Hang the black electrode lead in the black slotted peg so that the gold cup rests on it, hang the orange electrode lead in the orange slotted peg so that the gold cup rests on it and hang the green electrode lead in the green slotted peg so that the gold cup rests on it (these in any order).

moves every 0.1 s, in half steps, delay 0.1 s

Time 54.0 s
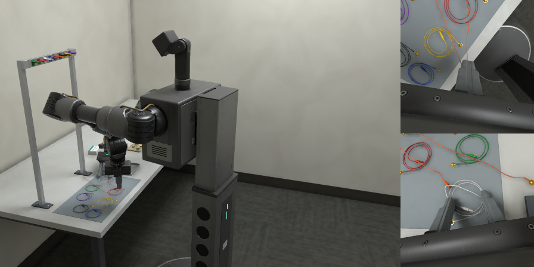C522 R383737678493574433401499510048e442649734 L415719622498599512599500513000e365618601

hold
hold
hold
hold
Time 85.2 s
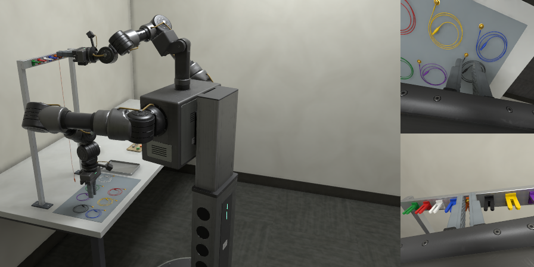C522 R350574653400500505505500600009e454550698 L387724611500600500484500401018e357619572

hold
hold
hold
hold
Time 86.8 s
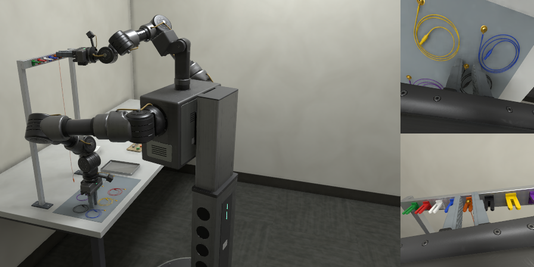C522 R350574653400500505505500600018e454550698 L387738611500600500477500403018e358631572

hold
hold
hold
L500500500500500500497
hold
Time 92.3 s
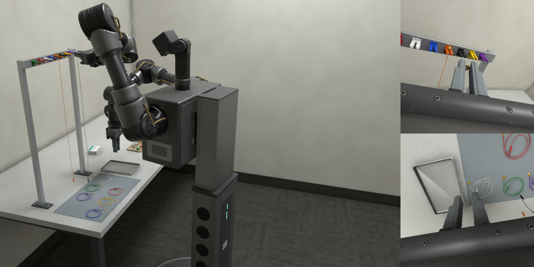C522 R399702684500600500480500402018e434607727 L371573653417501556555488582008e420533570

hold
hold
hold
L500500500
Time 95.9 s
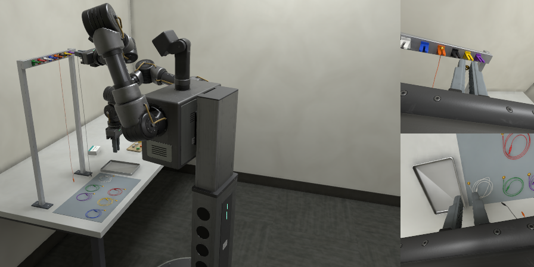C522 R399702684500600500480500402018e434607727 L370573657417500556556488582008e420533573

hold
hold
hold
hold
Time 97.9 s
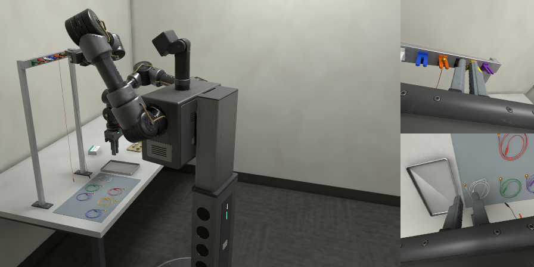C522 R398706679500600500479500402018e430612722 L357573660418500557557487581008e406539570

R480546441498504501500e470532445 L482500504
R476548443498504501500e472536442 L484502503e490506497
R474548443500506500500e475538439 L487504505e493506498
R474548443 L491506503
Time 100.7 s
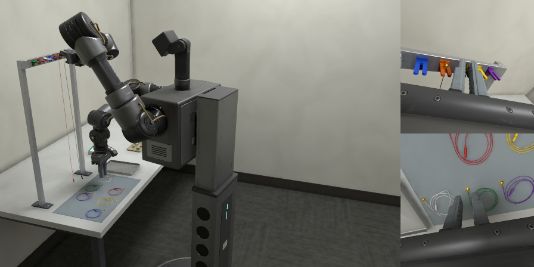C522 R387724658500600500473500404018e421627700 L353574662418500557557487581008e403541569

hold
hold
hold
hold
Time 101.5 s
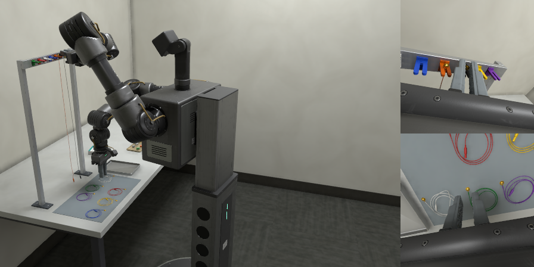C522 R387724658500600500473500404018e421627700 L353574662418500557557487581008e403541569

hold
hold
hold
hold
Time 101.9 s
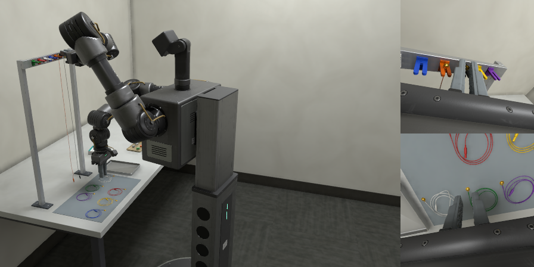C522 R387724658500600500473500404018e421627700 L353574662418500557557487581008e403541569

hold
hold
hold
hold
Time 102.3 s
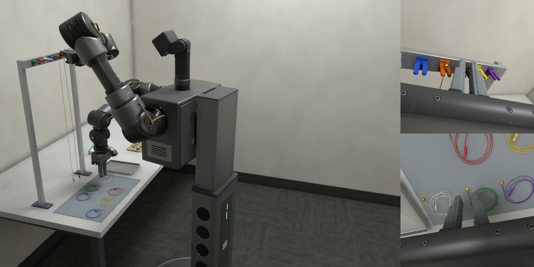C522 R387724658500600500473500404018e421627700 L353574662418500557557487581008e403541569

hold
hold
hold
R500506500 L500500500500500500509
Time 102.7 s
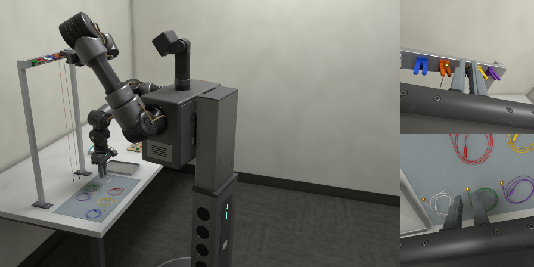C522 R387724658500600500473500404018e421627700 L353574662418500557557487581008e403541569

R500514500
R500530500
R499542503
R499550503e505552496
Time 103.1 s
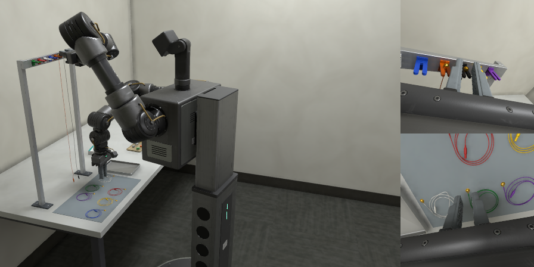C522 R387727658501600500473500404018e421629700 L353574662418500557557487581017e403541569

R498550501501500502500e508560497
R500540500e508552499
R500528500e506532498
R501518502e504520499 L502498499
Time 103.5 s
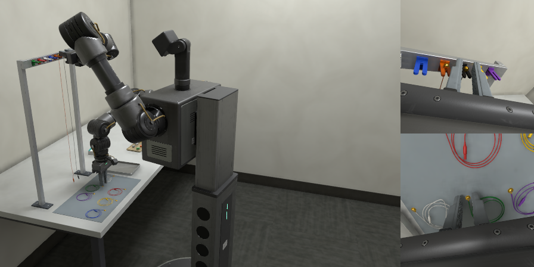C522 R387736658500600500473500404018e422639699 L353574662418500557557487581017e403541569

R500512500
hold
R500502500
R500502500500500500497
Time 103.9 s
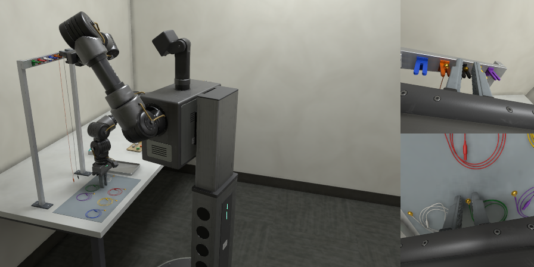C522 R387739658500600500473500404018e423642698 L353574662418500557557487581017e403541569

hold
hold
hold
hold
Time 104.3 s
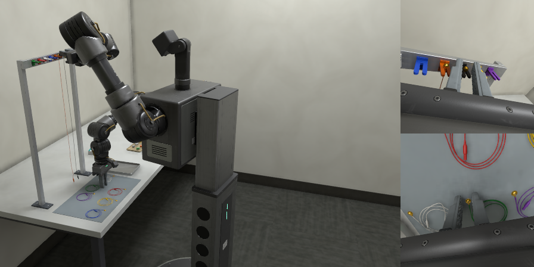C522 R387739658500600500473500404018e423642698 L353574661418500557557487581017e403541569

hold
R502502499500500500497
hold
R502502499500500500497
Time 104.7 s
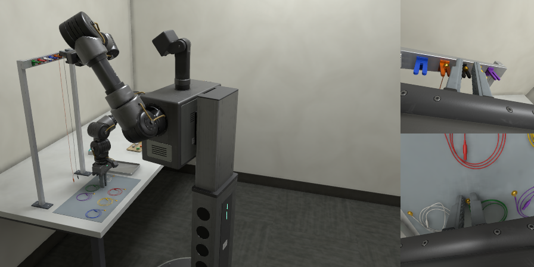C522 R387739658500600500473500404012e423642698 L353574662418500557557487581017e403541569

hold
R500502500500500500497
hold
hold
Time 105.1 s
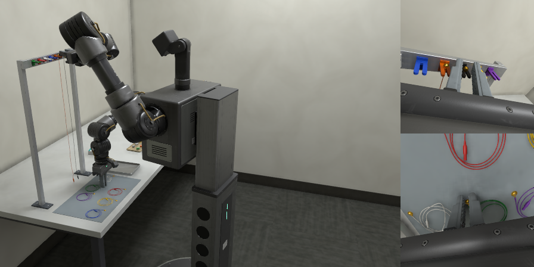C522 R387739658500600500474500404009e423642698 L353574662418500557557487581017e403541569

hold
R500494500 L508500497
R500484500 L516500492
R498464501 L533498484
R496446499498496501500 L549498477
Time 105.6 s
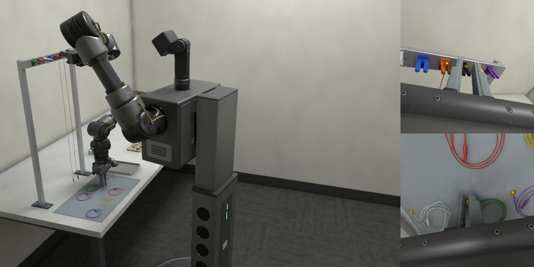C522 R387737658500600500473500404009e423641699 L355574661418500557557487581017e404540569

R492426494498486501500 L565500463497500497500
R487412494500476500500 L572508450495498491540e571466480
R480398490503458501500 L561526430490492476540e563472451
R475392490503444503500e491404486 L543544415484488459540e540486425
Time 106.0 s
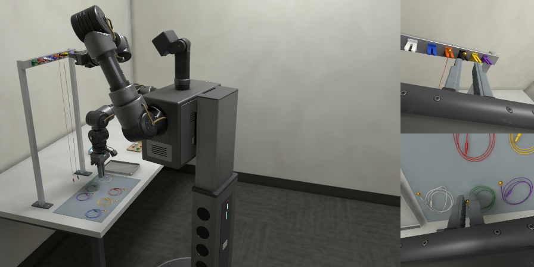C522 R385722657499600500485500401009e422632700 L367575653418504557556487582027e414535567

R473388488505436509500e496384482 L520560411477486446540e506502407
R469386490507432514500e504380486 L505568411475486441540e471518411
R473384490512430521500e513386494 L497574418473486440540e447534425
R477382493515428526500e522392501 L496576421471486440535
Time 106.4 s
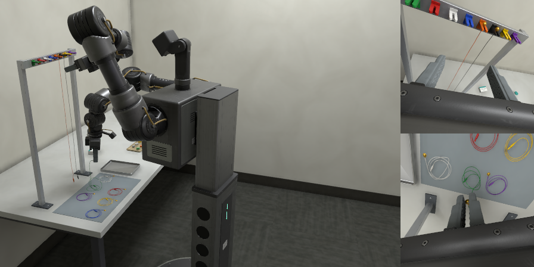C522 R380700655492600502528505404009e421611698 L371586635421540546543482589082e416534551

R482380498519428531500e527396505 L493578424469488441500
R485376501523428535500e535394509 L492578422467490442500
R490374501527430535500e541396509 L492578422467492442500
R492376501529432534500e548398509 L490580421468492443500e460528482
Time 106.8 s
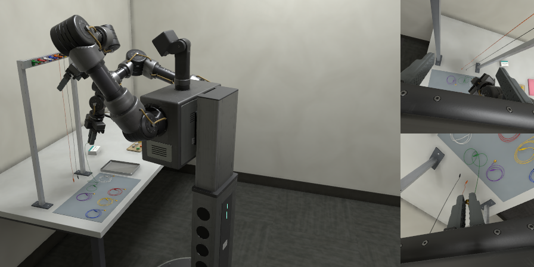C522 R376676655468595506567527430009e426590698 L369601620441575528530488595109e407541541

R492376503533432535500 L486584416469494447500e462532481
R494374502535434534500e553416513 L486588410472498455500e459538472
R496372501540436535500e554426515 L485592401481502470500e458550447
R496372499542440536500 L484594398e462564422
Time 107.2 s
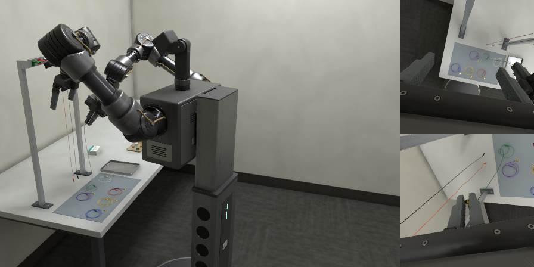C522 R375648655441581506579559481009e438568701 L366620601470595509525499597109e396550533

R496370499547442537500 L482596394497502497500e464578409
R497372497548446536500 L484588398498504501500
R494370496551448537500 L485580408498504501500
R494370496552450539500 L486568422
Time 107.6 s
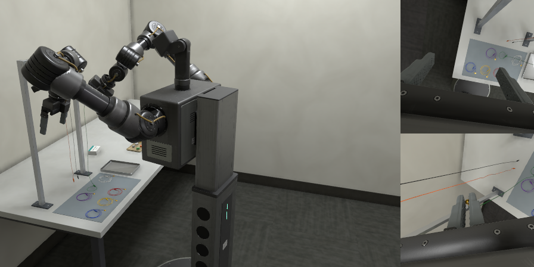C522 R374626655424564504563573525009e448558702 L363636583472596509527499596109e391562519

R494368494554454541500e560454509 L487556437498502501500
R494372487557458542500e557458506 L490542453
R492376475557462544500e546466497 L495528466
R488382466560466545500e534474495 L497516478
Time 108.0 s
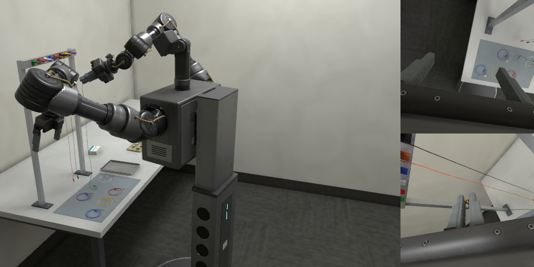C522 R373597652407537497524565572009e462547704 L360648571472596508528500596109e390577505

R483396457560470545500e519480481 L499508490
R478412448562474544500e506486468
R475434439561480540500
R474450431559484537500
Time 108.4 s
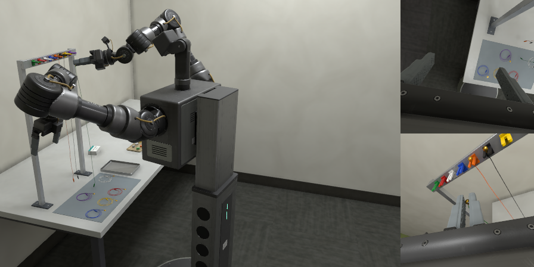C522 R369580643402515491497537593009e464544701 L360649569472596508528500596109e390578504

R473466429552490529500
R473476429541494522500
R473484429525498512500e484502429
R472490431e485506431
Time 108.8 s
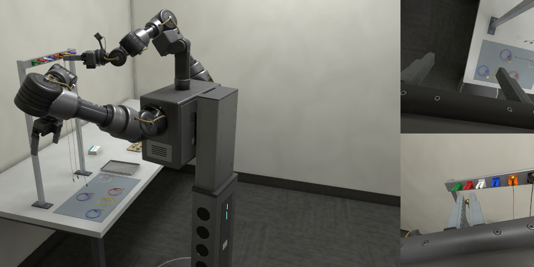C522 R364574629401501487487503599009e461543689 L360649569472596508528500596109e390578504

R474496437e483508438
R478498444e482510449
R486500458e487508462
R491502474
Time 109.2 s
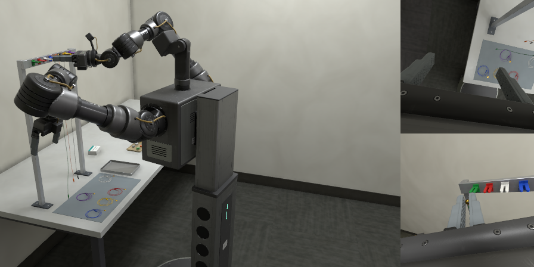C522 R359573617401501487487501599009e457545677 L360649569472596508528500596109e390578504

R496500489
hold
R501500502500498500500
hold
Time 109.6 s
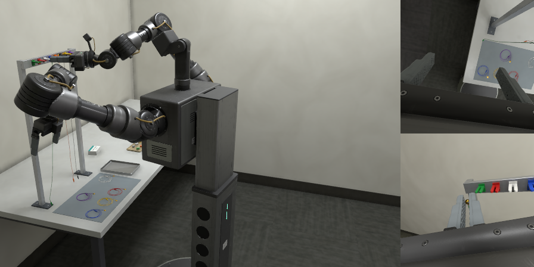C522 R358573615401500487487501599009e456546673 L360649569472596508528500596109e390578504

hold
hold
hold
hold
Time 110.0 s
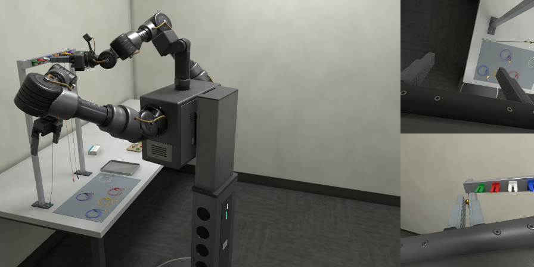C522 R358573615401500486486501599009e456546674 L360649569472596508528500596109e390578504

hold
hold
hold
hold
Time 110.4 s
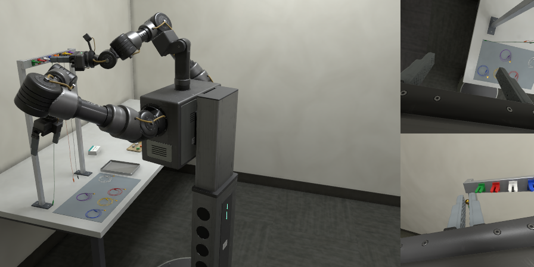C522 R358573615401500486486501599009e456546674 L360649569472596508528500596109e390578504

hold
hold
hold
hold
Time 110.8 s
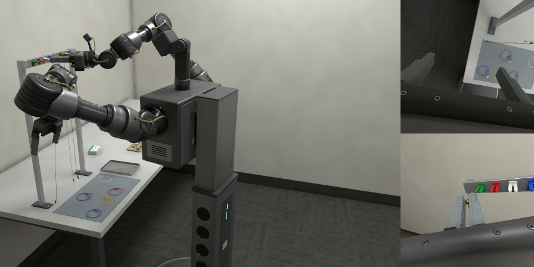C522 R358573615401500486486501599009e456546674 L360649569472596508528500596109e390578504

hold
hold
hold
hold
